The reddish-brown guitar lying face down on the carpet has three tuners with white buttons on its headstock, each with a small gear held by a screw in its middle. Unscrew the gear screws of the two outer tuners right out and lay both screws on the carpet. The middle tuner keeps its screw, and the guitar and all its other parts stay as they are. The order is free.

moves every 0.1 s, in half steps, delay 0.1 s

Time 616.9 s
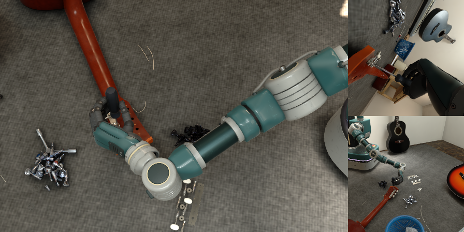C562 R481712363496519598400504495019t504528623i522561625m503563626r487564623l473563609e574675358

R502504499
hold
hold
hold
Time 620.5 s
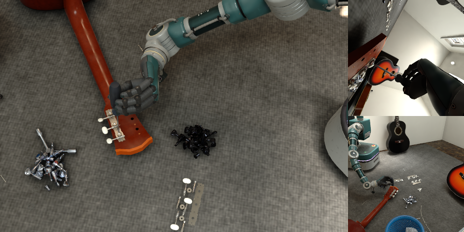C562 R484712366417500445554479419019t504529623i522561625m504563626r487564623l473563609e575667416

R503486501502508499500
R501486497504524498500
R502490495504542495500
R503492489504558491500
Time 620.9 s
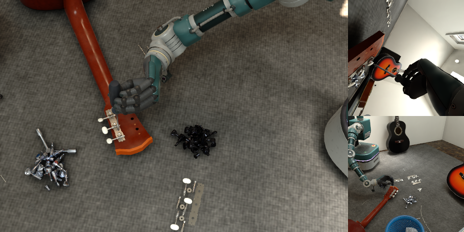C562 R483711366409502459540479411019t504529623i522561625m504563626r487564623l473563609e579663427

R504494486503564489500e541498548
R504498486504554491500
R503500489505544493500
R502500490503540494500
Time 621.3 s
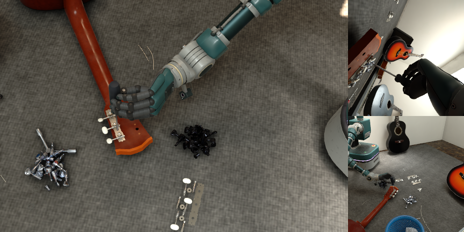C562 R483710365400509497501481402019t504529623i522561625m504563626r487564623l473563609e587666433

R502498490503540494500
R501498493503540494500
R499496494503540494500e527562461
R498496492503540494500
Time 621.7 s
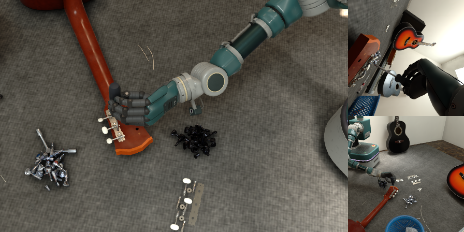C562 R483710365404514525473483405019t504529623i522561625m504563626r487564623l473563609e595680427

R497496490505540493500
R494498489507550492500
R492498489508568489500
R488498486506580486500
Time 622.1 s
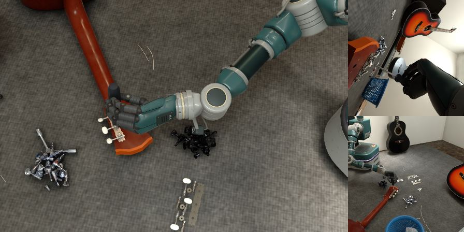C562 R482710365421518559439488422019t504529623i522561625m504563626r487564623l473563609e592687414

R488498486508584485500
R487496489509578486500
R488496490508570489500
R488494495505562493500
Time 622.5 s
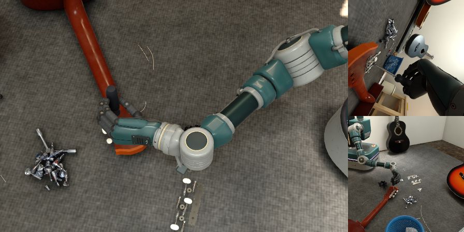C562 R481711364466521592406500465019t504529623i522561625m504563626r487564623l473563609e583689380

R491496496503552494500
R493498499504540495500
R497498499503524496500
hold
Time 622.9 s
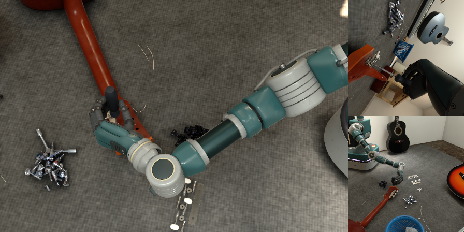C562 R481711363496519598400505494019t504529623i522561625m504563626r487564623l473563609e575677359

hold
R500498500501500502500
hold
R500496500
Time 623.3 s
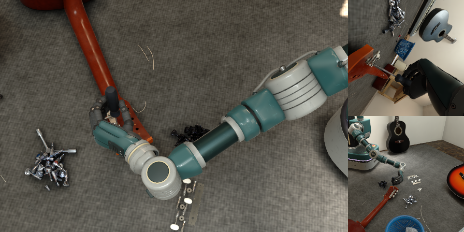C562 R481711363496519598400504495019t504529623i522561625m504563626r487564623l473563609e574676358

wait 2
R502498499
R503498496
hold
R501500497
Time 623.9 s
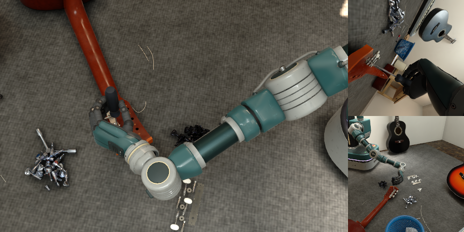C562 R481711363496519598400504495019t504529623i522561625m504563626r487564623l473563609e574676358

hold
R502500499
R503500501
R503502501
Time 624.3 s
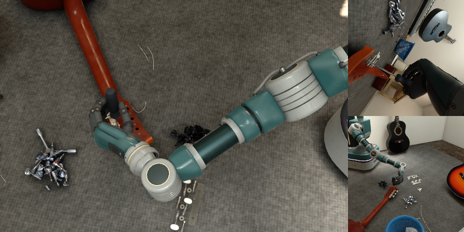C562 R481712363496519598400504495019t504529623i522561625m504563626r487564623l473563609e574675358

R500502500
R500504500499500503500
hold
R502502499500500500500
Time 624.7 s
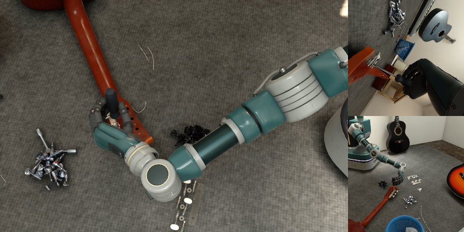C562 R480712363496519598400503495019t503529623i522561625m504563626r487564623l473563609e574675357

hold
Ri499489496r501494498
hold
R504502500498496501500
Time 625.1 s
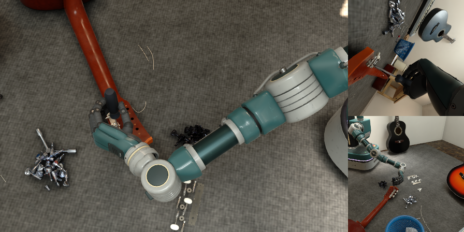C562 R480712363496519598400504495019t503529623i521561625m504563626r487564623l473563609e574675357

R504502500498492501500
R505504502498486501500
R507504501497478504500
R512504501498468505500e534554586
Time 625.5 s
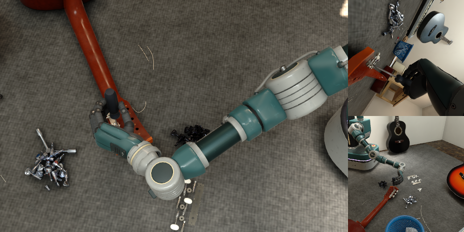C562 R481712363486520597401502485019t503529623i521561625m504563626r487564623l473563609e578682365

R513504502497458506500
R514506506495448507500
R515506508496442509500
R517506507496438509500
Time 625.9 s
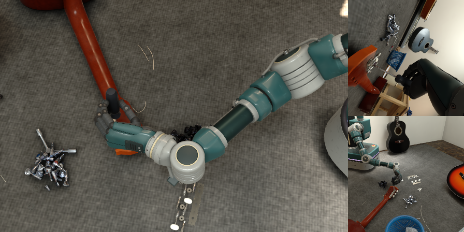C562 R481712363457521588410496457019t503529623i521561625m504563626r487564623l473563609e586691389

R515506508496438509500
R515506510496438509500
R514506513494436510500
R514506513494436510500
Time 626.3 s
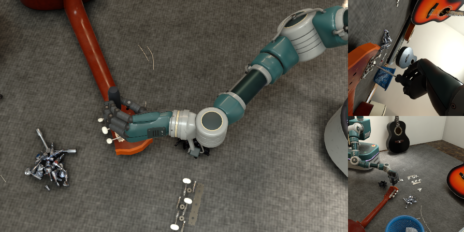C562 R483711364423518561437488423019t503529623i521561625m504563626r487564623l473563609e592687415

R511504512496438509500
R508506511497444508500
R506506511497452508500e497458547
R505506509497456506500e475440538
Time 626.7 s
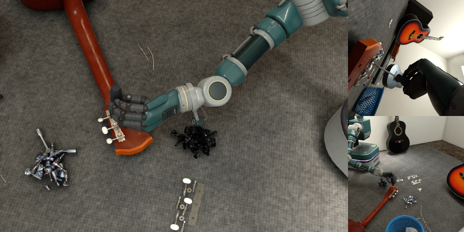C562 R484712365404513524474482405019t504528623i521561625m504563626r487563623l473563609e594679429

R503506510497454506500t507522493r501496499e452422530
R502504512497450506500
R501504515497446508500
R501504515497440508500
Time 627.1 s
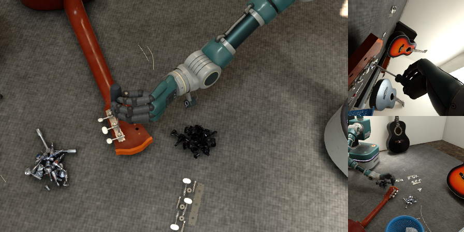C562 R484712365401508491507479403019t504529623i521561625m504563626r488564623l473563609e585665432

R502504512497440508500
R501504511499446507500
R499504507498458505500
R500504504499470503500
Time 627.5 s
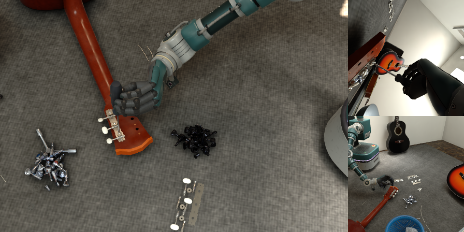C562 R484712367411501454545479413019t505529623i521561625m504563626r488563623l473563609e577666422

R503504501501482502500
hold
hold
R504502498500498500500
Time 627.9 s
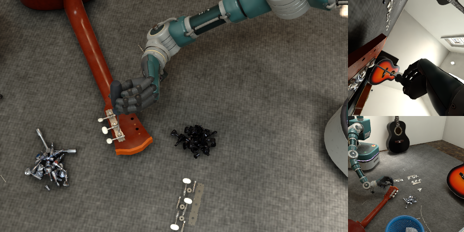C562 R484712367416499445554479418019t505529623i521561625m504563626r488563623l473563609e575667417

hold
hold
R504502498502500499500
hold
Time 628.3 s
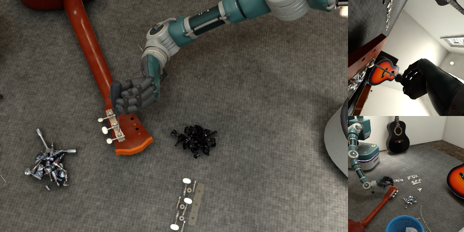C562 R484712367417499444554478419019t504529623i521561625m504563626r488563623l473563609e575667416

hold
hold
R502496499
R499490498503502501500
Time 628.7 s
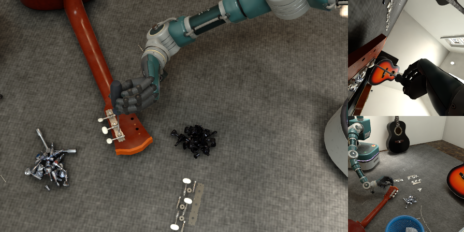C562 R484712367417500445554479419019t505529623i521561625m504563626r488563623l473563609e575667417

R498488496504516498500t505522494r500496499
R502486495503532496500
R504490491503548494500
R505494488504558491500e540486558
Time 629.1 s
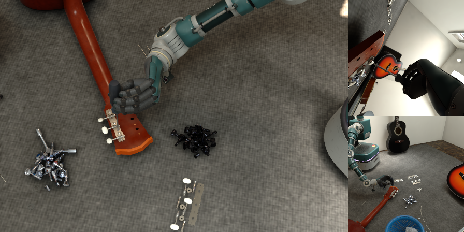C562 R483711367407503463536479409019t505528623i521561625m504563626r488563623l473563609e580663429

R506496486503558489500e537506537
R505498488504550491500
R503500489505544493500
R502498490503542494500
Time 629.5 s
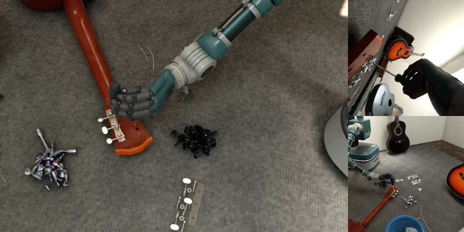C562 R483711366400510499499481402019t505528623i521561625m504563626r488563623l473563609e588667433

R502496490503540494500e545576474
R500496491503540494500e528558467
R498496492503540494500e505538463
R497498490505542493500e492528459
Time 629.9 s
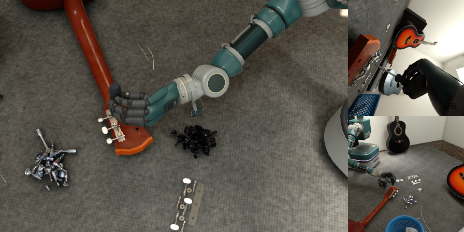C562 R483710365405514528470483406019t505528623i521561625m504563626r488563623l473563609e594679427

R497500490505546493500
R493498488506560490500
R489496488507574487500
R487498484508582485500t504522493m500492497
